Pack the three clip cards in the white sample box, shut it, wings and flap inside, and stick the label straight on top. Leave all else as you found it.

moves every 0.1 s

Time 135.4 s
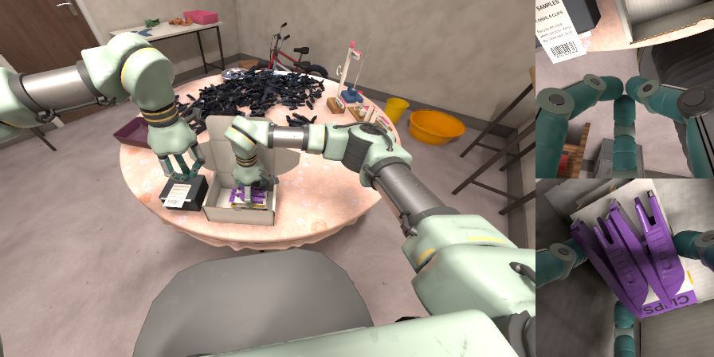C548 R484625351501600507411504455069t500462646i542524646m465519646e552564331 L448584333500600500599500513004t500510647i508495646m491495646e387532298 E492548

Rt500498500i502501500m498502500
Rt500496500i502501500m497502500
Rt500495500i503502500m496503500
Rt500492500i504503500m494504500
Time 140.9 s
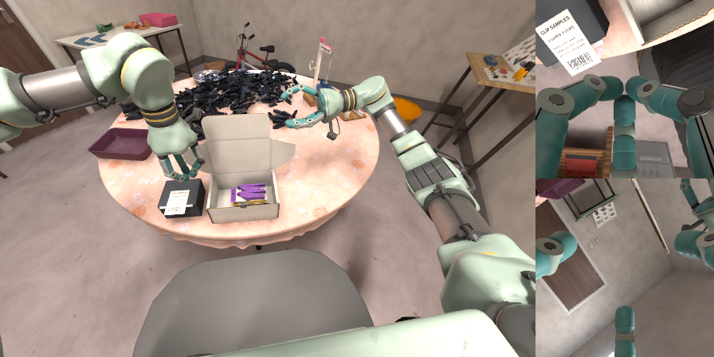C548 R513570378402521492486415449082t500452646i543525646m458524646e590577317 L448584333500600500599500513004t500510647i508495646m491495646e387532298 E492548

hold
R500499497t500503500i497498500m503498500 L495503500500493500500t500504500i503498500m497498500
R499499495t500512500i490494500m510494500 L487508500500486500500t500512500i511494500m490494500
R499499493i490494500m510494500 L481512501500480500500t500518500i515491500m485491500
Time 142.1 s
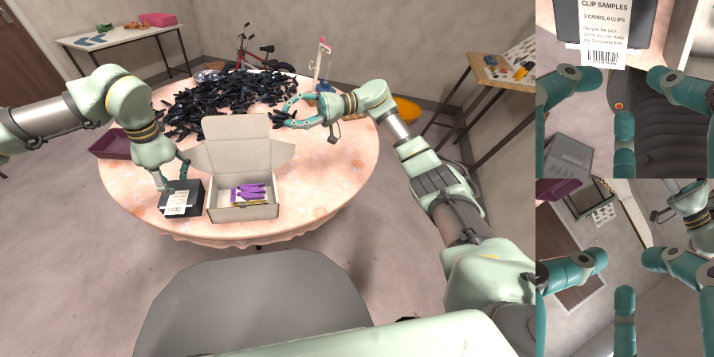C548 R513570373402521492486415449031t500477646i520512646m480512646e593580315 L432595335500600500575500567039t500528647i524486646m476486646e378541292 E492548

R499499493t500505499i493496498m506497498 L482512502500480501500
R499499494t500500501i499500500m500500501 L482513502500479501500
R500499494t500503499i496498499m504498499 L482513502500479501500
R500499494500499500500t500500501i501501502m499500502 L482513502500479500500
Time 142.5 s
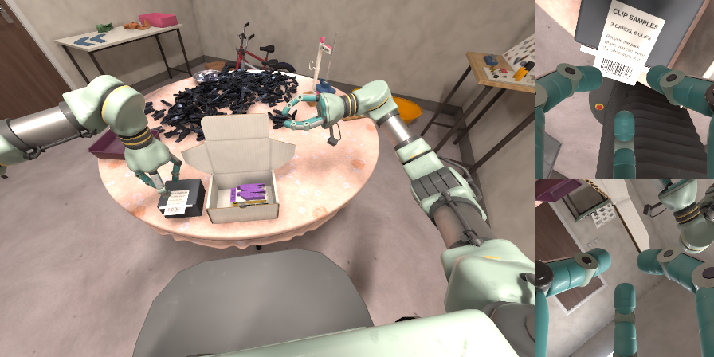C548 R513570371402521492486415449024t500480646i517510645m483510646e594581314 L426600336500600499555501583039t500528647i524486646m476486646e375545289 E492548

R500499494t500503499i498498499m502499499 L483512501500481500500
R499499495t500499501i502501501m498501501 L488508501501487500500
Rm499500500
R500498498i502501501m499501501
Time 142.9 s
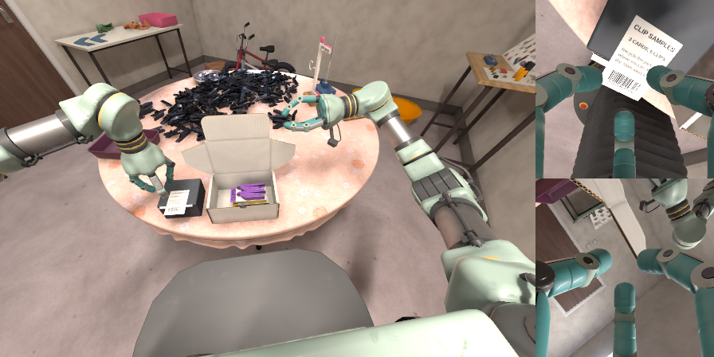C548 R512570370403521491487415449025t500479647i518510646m482510646e594581313 L422603337500600500542500591039t500528647i524486646m476486646e373548287 E492548

L500499498500500500500
hold
L500499499
hold
R494499498 L501497503500500496500t500495500i497503500m503502500
R483498497 L500495510501500489500
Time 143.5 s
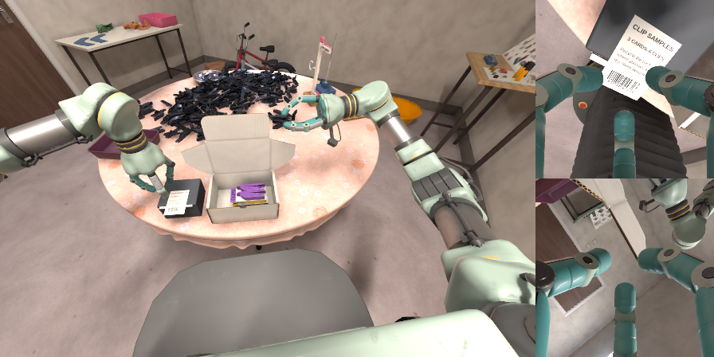C548 R512570370403520491487415449026t500479647i518510647m482511647e594581313 L423603338502600500543499591036t500526647i523487646m477486646e373548287 E492548

R474498496 L500493517502500482500t500495500i497502500m503502500
R470498496 L499493521502500478500t500495500i496502500m503502500
R471499496 L499493521503500477500t500495500i496502500m503502500
R473499496 L499493521503500477500t500495500m503502500
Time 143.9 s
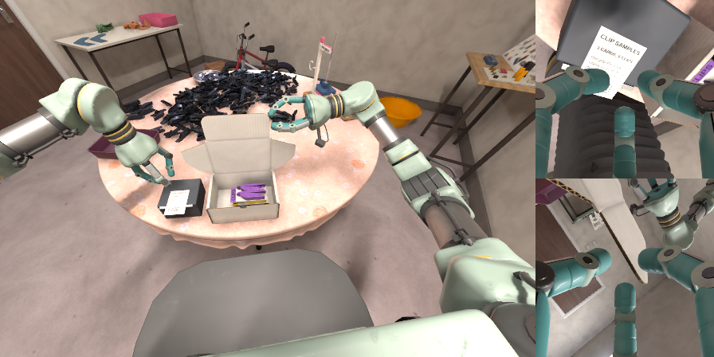C548 R502570370403521491487415449026t500479647i518510647m482511647e590582315 L423600345527596502541487590026t500519647i519489646m481489646e371552284 E492548

R479498497509499501500 L500493521503500477500t500495500i496502500m504502500
R488498498523496502500 L500492521503500477500t500495500i496502500m504502500
R496498500536493504500 L501493521503499477500t500495500i496502500m504502500
R500499501543491504500 L501493521503499478500t500495500i496502500m504502500
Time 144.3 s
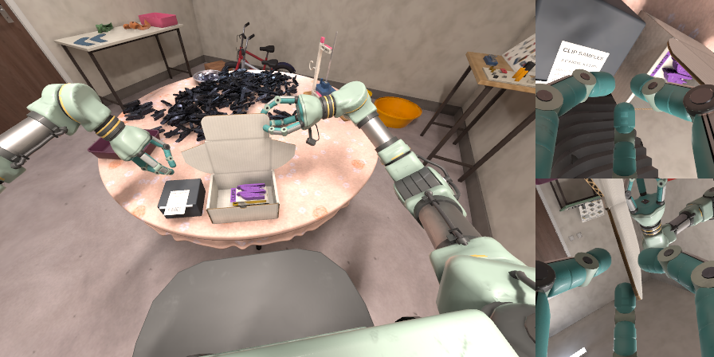C548 R497570369403521492492432427026t500479647i518510647m482511647e587583317 L424598353553585504535474590016t500513647i514492646m485491646e371558284 E492548

R501499499541491504500 L501494521502500478500t500496500i496502500m504502500
R501498495534493503500 L501493521503500478500i496502500m504502500
R501498491527494503500 L501493521503500477500i496503500m504503500
R502498490523495503500 L501494521503499477500i497502500m504503500
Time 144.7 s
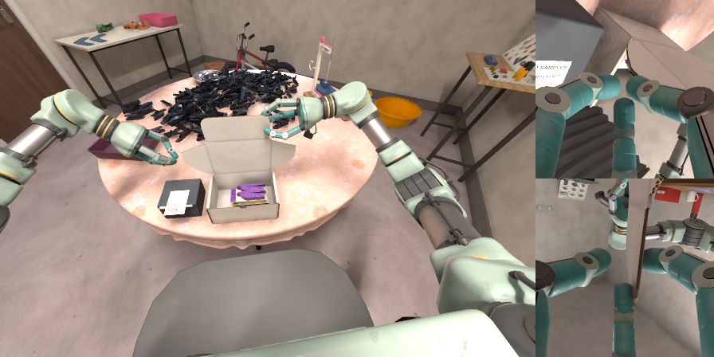C548 R497570368403521491501467406026t500479647i518512647m482509647e587584316 L425596361573568506526463589007t500510647i510494647m489493647e374563286 E492548

R501499489523495502500 L501495517502500481500t500495498i494504497m505504497
R502500489523495502500i499498500 Lt500500499i499501500m502501500
R501501489523495502500 Lt500501500
R502502489522495503500i499496499m502503500e500509495
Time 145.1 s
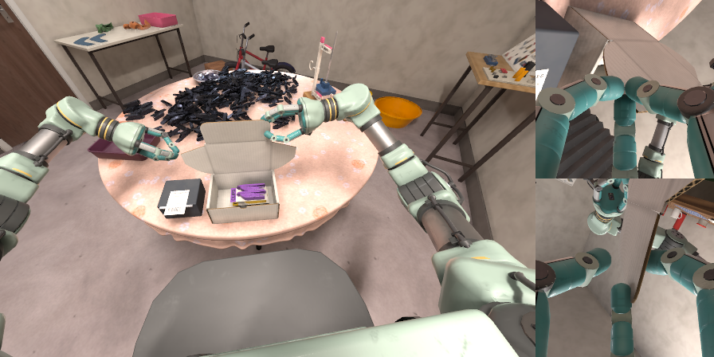C548 R498570365403521491508494400028t500479647i518514647m480508647e589585314 L425595364582557507521459589003t500510646i508495646m491495646e378565290 E492548

R501503489522496503500i499494499m504503500
R501504490523496502500 L501498499
R501505491523495502500i500493499m505504499
R501506491523495502500i500492499
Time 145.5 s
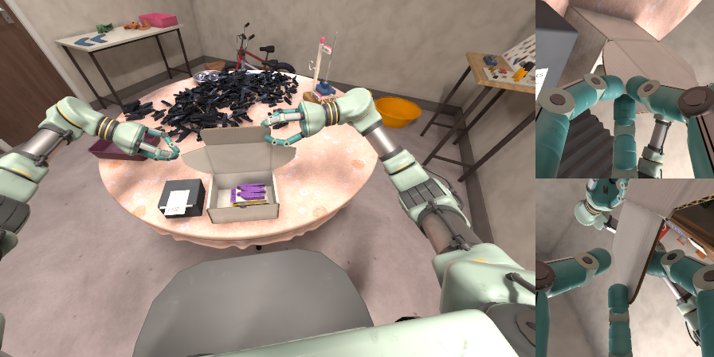C548 R498571362403520491513520403028t500479647i516515647m478506647e590588313 L425595365582557507521459589004t500510646i509495647m491495647e378566290 E492548

R501508492523495502500
R501508492523496502500i501491499m508505499
R502508493523496502500i502491499
R502508493523495502500i502491498m509506498
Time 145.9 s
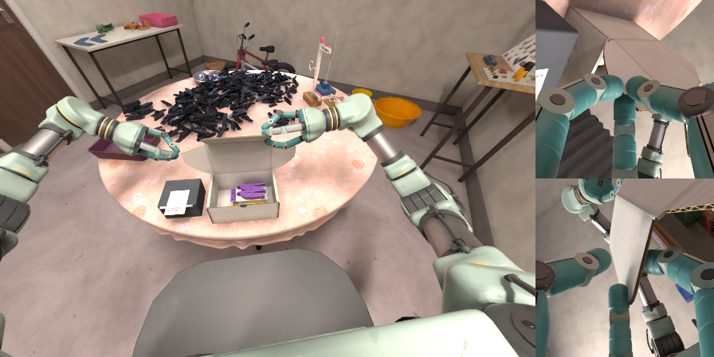C548 R498574359402521492517546413026t500479647i517511647m479507647e591590311 L425595365582557507521459589004t500510646i509495647m491495647e378566290 E492548

R502508494523495502500i502492498m509506498
R501509494523495502500m509507498
R501509494523495502500m509508499
R501509494523495502500i500495499m508508499
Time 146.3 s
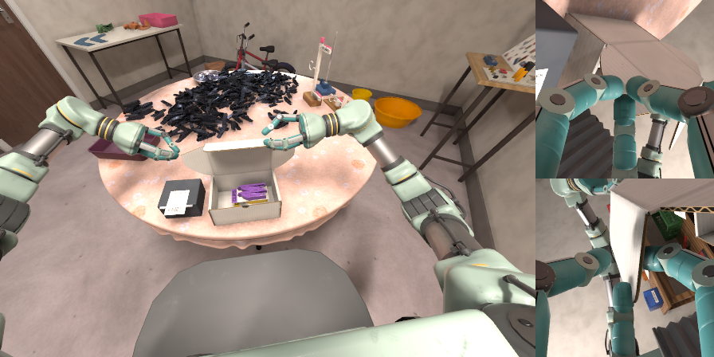C548 R498577357403521491521568430025t500479647i519508646m483509646e592592309 L425595365582558507521459589004t500510646i509495647m491495647e378565290 E492548

R501508495523495502500m507508499
R501509496523495503500i498496499
R501509497523495503500m504507500
R500509497523495503500i496496499m503507500
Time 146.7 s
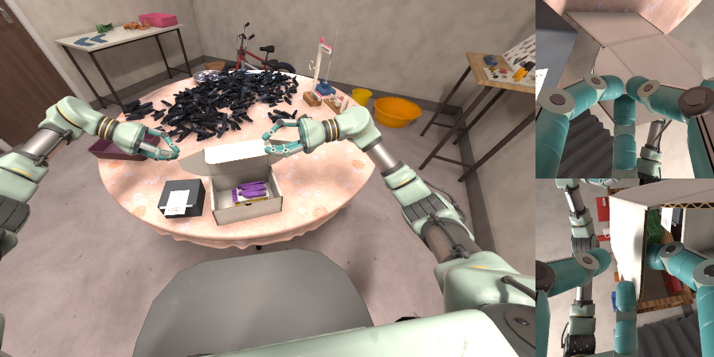C548 R499580356403520491522585452026t500479647i521509647m485510646e593595307 L425595365582558507521459589004t500510646i509495647m491495647e378565290 E492548

R500509498523496502500i495496499
R500509498523496502500m502506500
R500509499523495502500i495496498
R500508500523495502500i495496498m502506500
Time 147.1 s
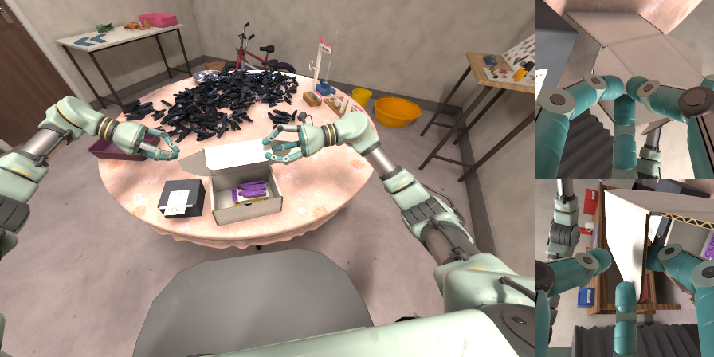C548 R499584355402521492522595478025t500479647i519510647m484511646e593596305 L425595365582558507521459589004t500510646i509495647m491495647e378566290 E492548

R500507500519496502500i495496498m502506500
Rm502506500
R501501499505499500500i495495498m502506500
Rm502506500
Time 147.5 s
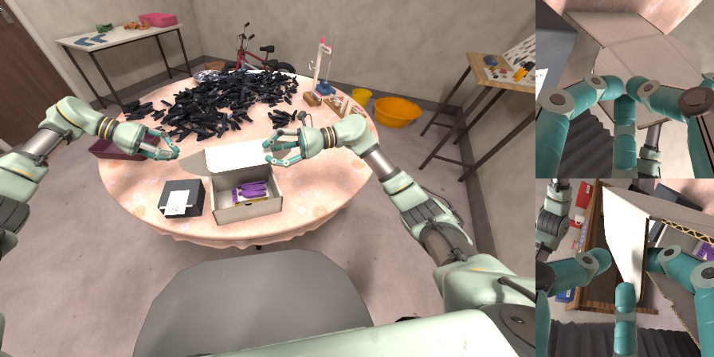C548 R499585356402521492521597491025t500479647i518510647m483511646e592597305 L425595364582558507521459589004t500510646i509495647m491495647e378566290 E492548

Rm502505500
Rm502505500
Ri496495497
Rm502505500
L502498498
R501498499
hold
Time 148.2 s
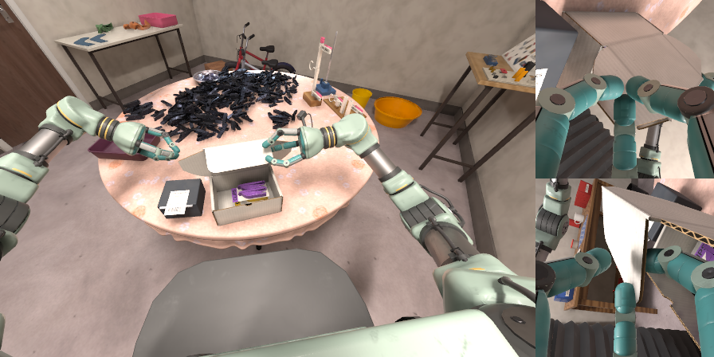C548 R499585356403521492522597491026t500479647i518510646m483511646e592597305 L426595364582558507521459589004t500510646i509495647m491495647e378566289 E492548

hold
hold
R501496498493501500500e496501502
R501492498486503499500e497500502
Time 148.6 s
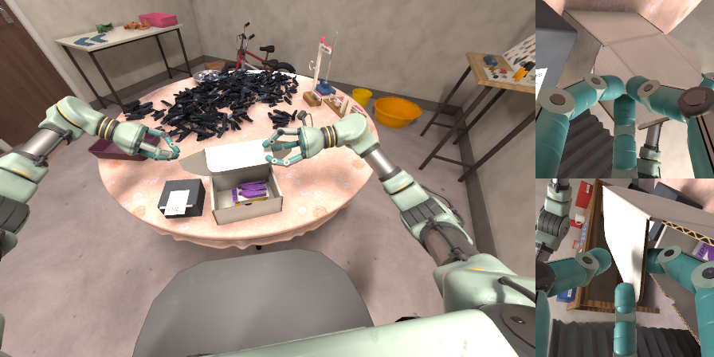C548 R499585356403521491522597487026t500479647i518511646m483511646e592597305 L426595364582558507521459589004t500510646i509495647m491495647e378566289 E492548

R501490498480504498500m501504501
R501489498479505498500
R500489499479505498500
R500489499479505498500i496494498
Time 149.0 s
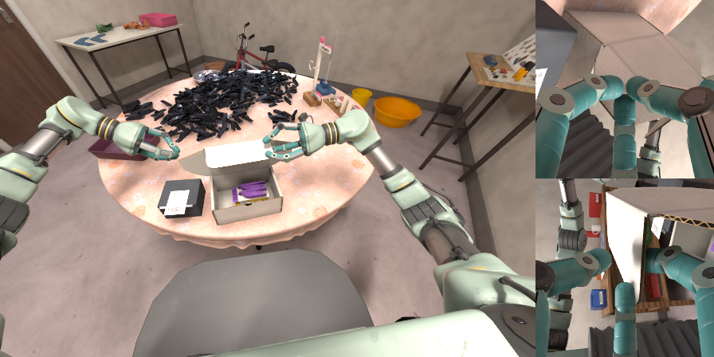C548 R499582355402520492522590462026t500479647i518510646m483511647e592596306 L426594364582558507521459589004t500510646i509495647m491495647e378566289 E492548

R500489500479504498500m501504500
R500489501479504498500
R500489502479504498500i496495498
R500489502480505498500
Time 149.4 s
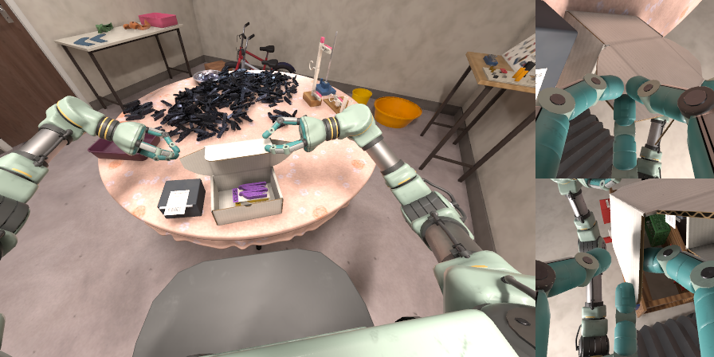C548 R499578356403520491522576439025t500479647i518510647m483511647e592594307 L426594364582558507521459589004t500510646i509495647m491495647e378566289 E492548

R500490502480505498500m500503500
R500490503479505498500
R500491504479504498500i496496498
R500491505479504498500m500502501
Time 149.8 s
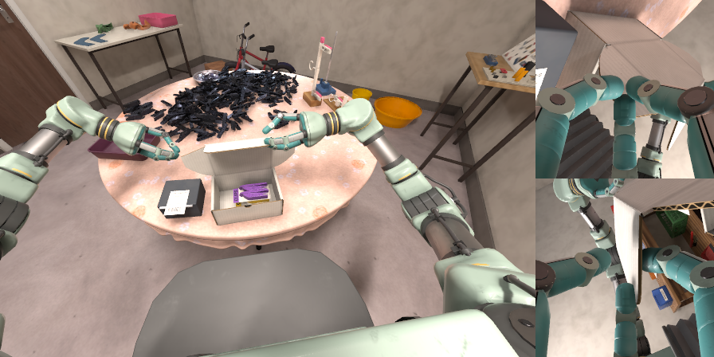C548 R499575358403520491519557420025t500479647i518509647m483511646e592592309 L426594364582558507521459589004t500510646i509495647m491495647e378566289 E492548

R499491505479504498500
R499492504478505497500
R500494502471507497500i497497498
R501497500464508496500m500501500e497500502
